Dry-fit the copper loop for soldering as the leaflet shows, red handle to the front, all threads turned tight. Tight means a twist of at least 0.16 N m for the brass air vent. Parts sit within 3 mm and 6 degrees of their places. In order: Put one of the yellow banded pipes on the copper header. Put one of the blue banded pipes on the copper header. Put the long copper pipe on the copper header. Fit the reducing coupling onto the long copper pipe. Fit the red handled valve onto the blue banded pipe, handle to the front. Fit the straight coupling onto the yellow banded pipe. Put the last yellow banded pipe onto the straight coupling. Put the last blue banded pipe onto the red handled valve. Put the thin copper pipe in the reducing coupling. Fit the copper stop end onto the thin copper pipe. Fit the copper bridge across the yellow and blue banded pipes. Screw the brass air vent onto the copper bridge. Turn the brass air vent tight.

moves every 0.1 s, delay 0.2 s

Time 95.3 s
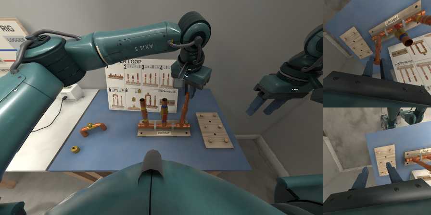C546 R581571311500600500400500494051e632536258 L527570332516597519425500566019e444526309 E496546

L500500500
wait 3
L500500500500500500516
hold
hold
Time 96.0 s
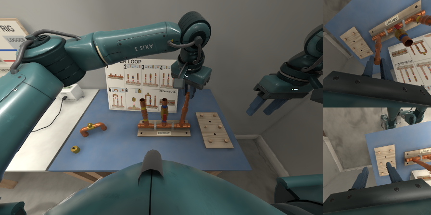C546 R581571311500600500400500494051e632536258 L527570332516597518425500566020e444526309 E496546

hold
hold
L500493500
L499484501500499500516
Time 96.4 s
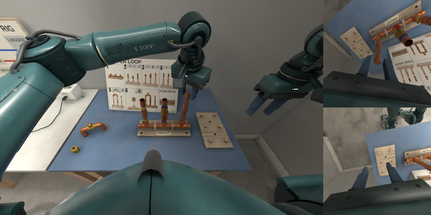C546 R581571311500600500400500494051e632536258 L527570332516597518425500566035e444526309 E496546

L489474500500493500500
L476469499499485501500
L461477499498477501500
L450493498497473501500
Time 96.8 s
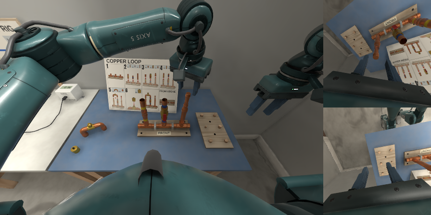C546 R581571311500600500400500494051e632536258 L522560332514597520419500558051e442521308 E496546

L443506498497469501500
L442512497497467501500
L443514497497465501500
L443515497496462501500
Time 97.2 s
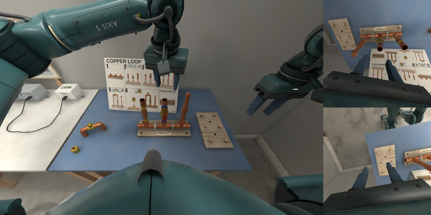C546 R581571311500600500400500494051e632536258 L500560331504598520402500519051e425520305 E496546

L444515497496461500500
L444515496496460499500
L444515496496460499500
L446514496497460498500
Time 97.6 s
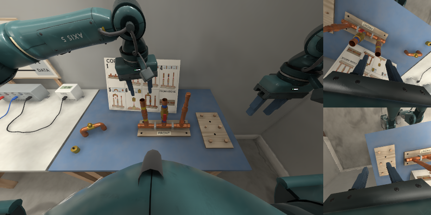C546 R581571311500600500400500494051e632536258 L476567330495599514407500464051e408523300 E496546

L447514497497460498500
L447514496497460497500
L446515496498460497500e464508469
L446515497499461497500
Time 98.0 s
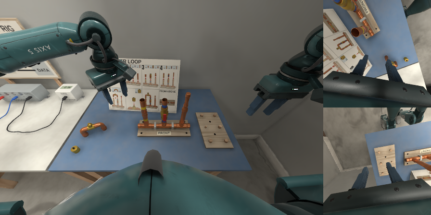C546 R581571311500600500400500494051e632536258 L453573328492600505442500418051e392528290 E496546

L447515498499462497500
L447518497499464497500
L450523498500466497500
L453528498500469497500
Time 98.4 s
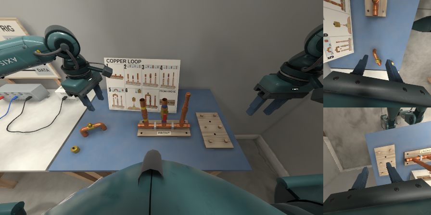C546 R581571311500600500400500494051e632536258 L431579327495600500494500400051e379532276 E496546

L462535499501472498500
L473541500501476498500
L485538500501483499500
L493530500500492499500
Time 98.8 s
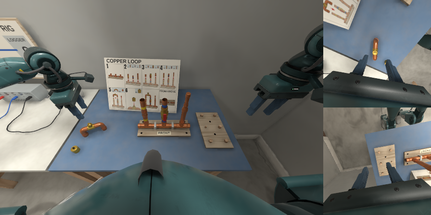C546 R581571311500600500400500494051e632536258 L415594327499600499535500406051e372538265 E496546

L499518500500497500500
L500510500
hold
hold
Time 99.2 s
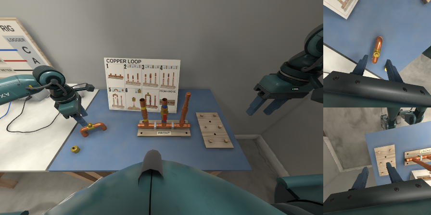C546 R581571311500600500400500494051e632536258 L413603326499600499542500409051e372541264 E496546

hold
L500509501501500500495e501499502
L500519502500500500492
L499528502
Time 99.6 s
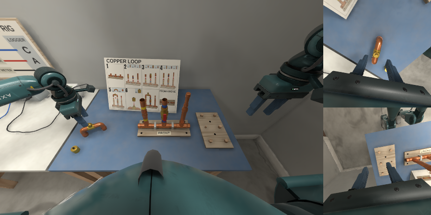C546 R581571311500600500400500494051e632536258 L413604326499600500542500409050e372541264 E496546

L500532501500500499493
L500528500
L500520500
L500510501
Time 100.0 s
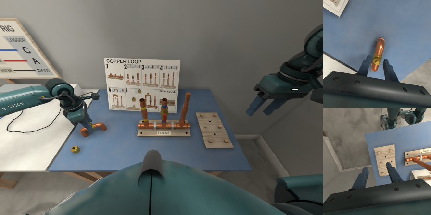C546 R581571311500600500400500494051e632536258 L413616327500600499542500409036e373544266 E496546

hold
hold
L500500499500500500464
hold
hold
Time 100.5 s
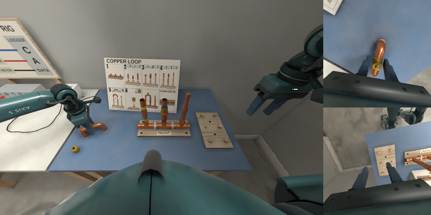C546 R581571311500600500400500494051e632536258 L413619327500600500542500409036e373545266 E496546

hold
hold
hold
L500490500500501500500
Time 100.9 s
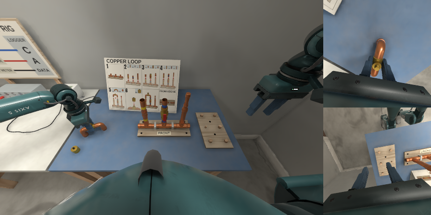C546 R581571311500600500400500494051e632536258 L413619327500600500542500409025e373545266 E496546

L500480500
L503466500500503500500
L506457499500504501500
L511451500500505501500
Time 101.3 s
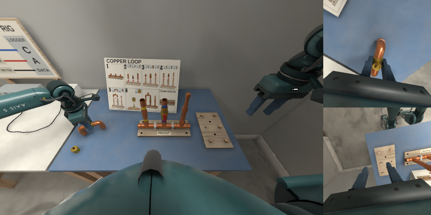C546 R581571311500600500400500494051e632536258 L413611327500600500540500408025e372543265 E496546

L516450500500506500500e504482506
L523452499500507500500
L528455499500507500500
L534460499500507500500
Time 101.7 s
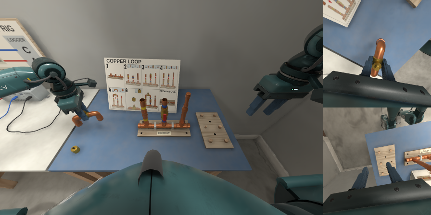C546 R581571311500600500400500494051e632536258 L421588327499600500531500405025e373536267 E496546

L538464499499507500500
L542469499499507500500
L545472499500508500500
L547474499500508500500
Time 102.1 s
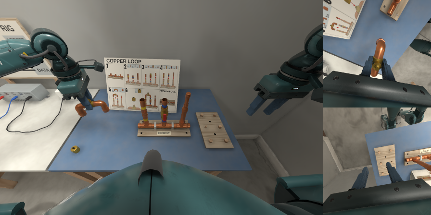C546 R581571311500600500400500494051e632536258 L435575326499600500523500403025e380530277 E496546

L547475499500507500500
L547475499500507500500e531481526
L546475499500507500500e533480524
L547475499500507500500e535480522
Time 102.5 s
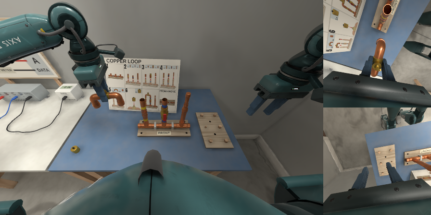C546 R581571311500600500400500494051e632536258 L455565326499600500512500401025e392524289 E496546

L548476499500506499500e537481520
L546480499500505499500e537476514
L543486499500505500500e535478511
L531499500
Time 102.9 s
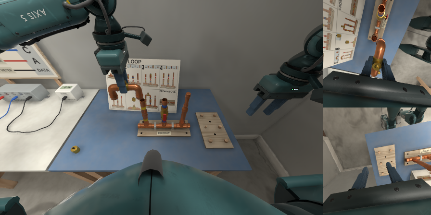C546 R581571311500600500400500494051e632536258 L474555326499600499503499400025e407515297 E496546

L517510500500502500500
L505513501
L501509500
L500506500
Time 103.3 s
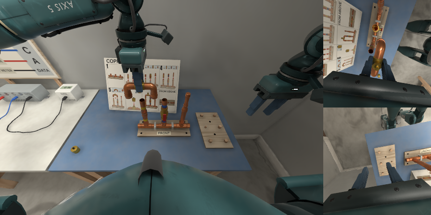C546 R581571311500600500400500494051e632536258 L484557326499600499499499400025e414514300 E496546

L500504500
L500502500
hold
hold
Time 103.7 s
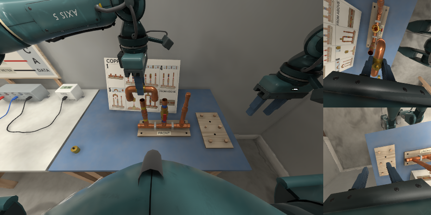C546 R581571311500600500400500494051e632536258 L484559326499600499499499400025e414515300 E496546

L505501504
L512502508501499499500
L517504511
L518506512501499499500
L516509511
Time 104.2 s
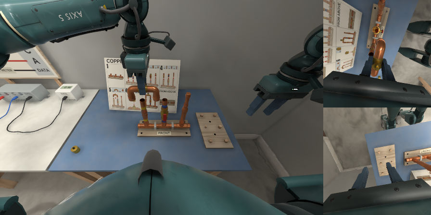C546 R581571311500600500400500494051e632536258 L487560328500600500500500400025e418515302 E496546

L512510508500499499500
L506511504
L501511501
L499511500
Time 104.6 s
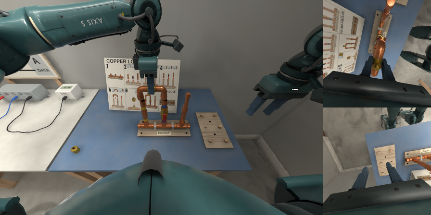C546 R581571311500600500400500494051e632536258 L493564332501600500501500400025e423517304 E496546

L500511500
L500510500
L500508500
L500504500
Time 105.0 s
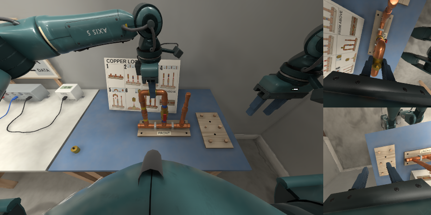C546 R581571311500600500400500494051e632536258 L493569332501600500501500400025e422520304 E496546

hold
hold
L500502500500500500516
hold
hold
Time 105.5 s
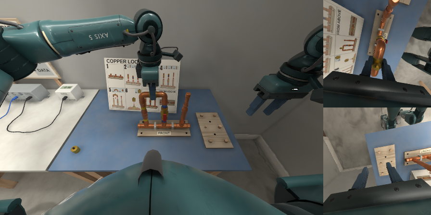C546 R581571311500600500400500494051e632536258 L493570332501600500502500400028e422520305 E496546

hold
L500495500
L500486500
L499473500500500500511
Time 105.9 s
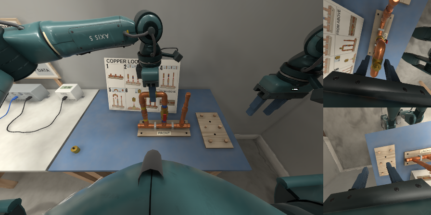C546 R581571311500600500400500494051e632536258 L493571332501600500502500400041e422520305 E496546

L497462498
L485466494
L467484489
L454505486e456503483
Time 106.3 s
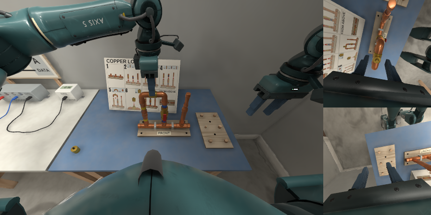C546 R581571311500600500400500494051e632536258 L492559331501600500502500400052e421514302 E496546

L451516484
L453521484500499501500
L453523485
L453523485
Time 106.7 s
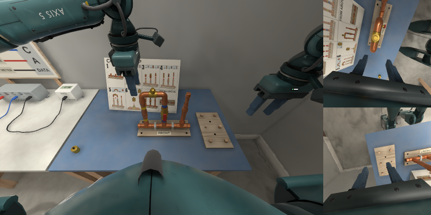C546 R581571311500600500400500494051e632536258 L473560325501600501502501400052e402517295 E496546

L452522485499499500500
L453522484
L453522484e466514463
L453523484500499501500
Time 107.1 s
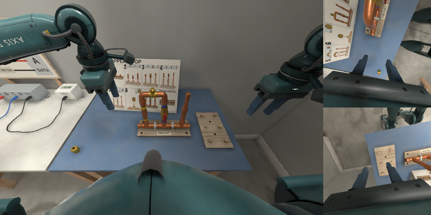C546 R581571311500600500400500494051e632536258 L451571318501600500503500400052e385525282 E496546

L454522485
L454523485
L453522485499499500500
L454524485
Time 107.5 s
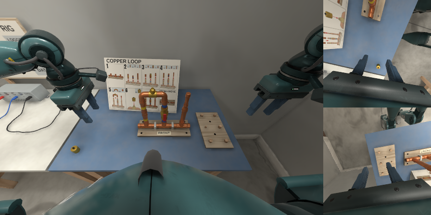C546 R581571311500600500400500494051e632536258 L434579313500600501504501400052e373532265 E496546

L456526486500499501500
L457529486
L461533488
L467538490500499500500
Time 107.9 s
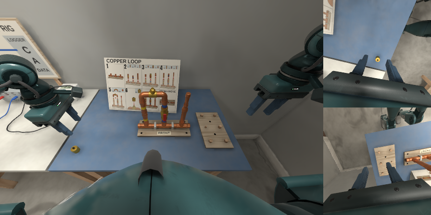C546 R581571311500600500400500494051e632536258 L415590306500600500505500400052e366538246 E496546

L476542493
L486539496
L493532498
L498521500
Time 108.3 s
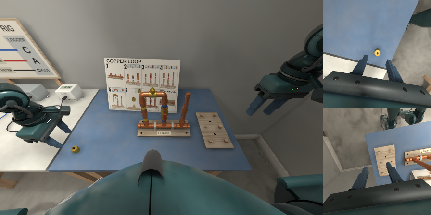C546 R581571311500600500400500494051e632536258 L402606302500600500506500400052e365540238 E496546

L500511500
hold
L500501500
hold
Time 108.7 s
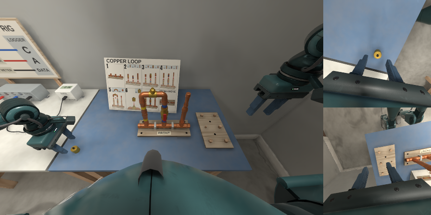C546 R581571311500600500400500494051e632536258 L401614302500600500506500400052e365541238 E496546

hold
L501507500500500500495
L502515499500500500493
L501523499
L500525500500500500491
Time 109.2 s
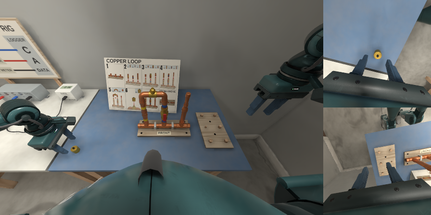C546 R581571311500600500400500494051e632536258 L401616302500600500506500400045e365542239 E496546

L501522500
L500515501
L500507500
L500502500
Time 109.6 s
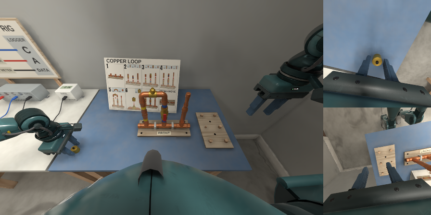C546 R581571311500600500400500494051e632536258 L402626302500600500506500400036e366543242 E496546

L500500500
L500500500500500500464
hold
L500500500
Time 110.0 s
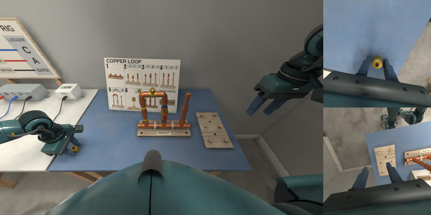C546 R581571311500600500400500494051e632536258 L402626302500600500506500400032e366543242 E496546

hold
hold
hold
L502490501500499500500
L505479501500497500500
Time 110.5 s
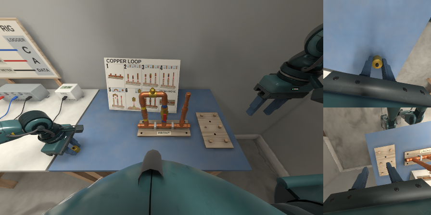C546 R581571311500600500400500494051e632536258 L402626302500600500506500400025e366543242 E496546

L513468504500494500500e499493504
L523461507500492500500e501492513
L533459510500490500500
L538462512499488500500
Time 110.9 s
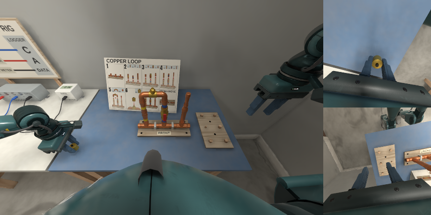C546 R581571311500600500400500494051e632536258 L407614304500600500513500401025e366541243 E496546

L541464513499486500500
L542465513500486500500
L542464513500485500500
L542464513500485500500
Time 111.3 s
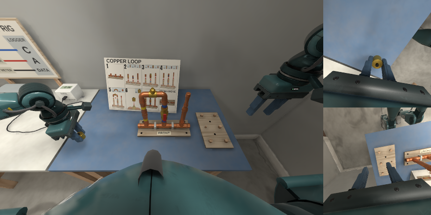C546 R581571311500600500400500494051e632536258 L422601308500600500530500404025e369538258 E496546

L542464514500484500500e522480541
L542465513500484500500
L542464514500483500500
L542465513500484499500
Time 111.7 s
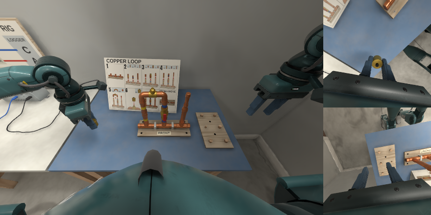C546 R581571311500600500400500494051e632536258 L439586314499600500550500413025e378530275 E496546

L542465513501484499500
L542465513501484500500
L542465514500485500500
L542465514500486500500
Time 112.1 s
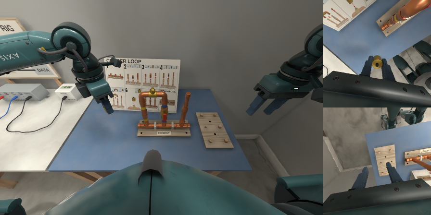C546 R581571311500600500400500494051e632536258 L457571319500600500569500428025e392522288 E496546

L541465513500486500500
L542465513500487500500e542474515
L542468513500489499500
L541474513501490499500
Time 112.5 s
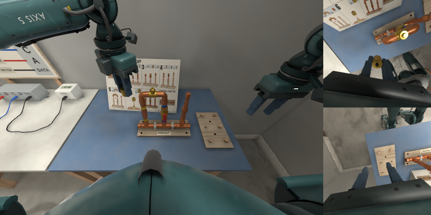C546 R581571311500600500400500494051e632536258 L475556325499600499583500444025e409512297 E496546

L530490510501493500500
L518505506501496500500
L507511503
L501509501
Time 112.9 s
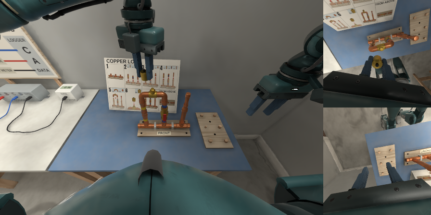C546 R581571311500600500400500494051e632536258 L489549330499600500589501454025e422508300 E496546

L500507500
L500505500
hold
hold
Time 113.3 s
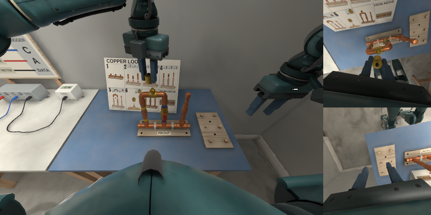C546 R581571311500600500400500494051e632536258 L491552330500600500589501455025e422509301 E496546

L499500500
hold
hold
hold
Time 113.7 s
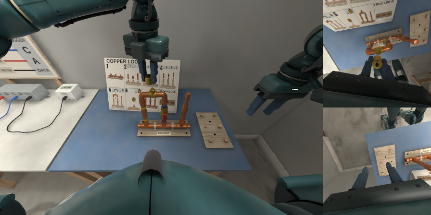C546 R581571311500600500400500494051e632536258 L490553330500600500589501455025e422509301 E496546

L503503503
L506507505499499500500
L506511505
L504512503500500499500
L501511502
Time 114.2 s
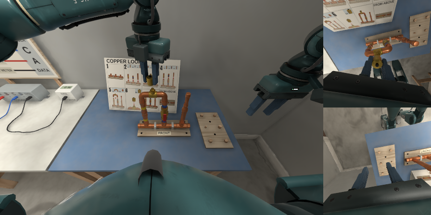C546 R581571311500600500400500494051e632536258 L492555332499600499590500456025e424511302 E496546

L500509501
L500507500
L500506500
L500504500
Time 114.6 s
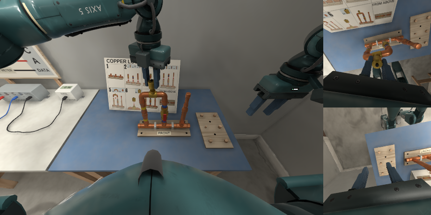C546 R581571311500600500400500494051e632536258 L492559332500600500590500455025e424513303 E496546

hold
hold
hold
L500500500500523500500
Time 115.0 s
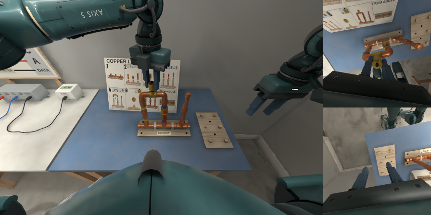C546 R581571311500600500400500494051e632536258 L492560332500600500590500455025e424513303 E496546

L500500500500545500500
L500500500500556500500
L500500500500557500500
L500500500500557500500
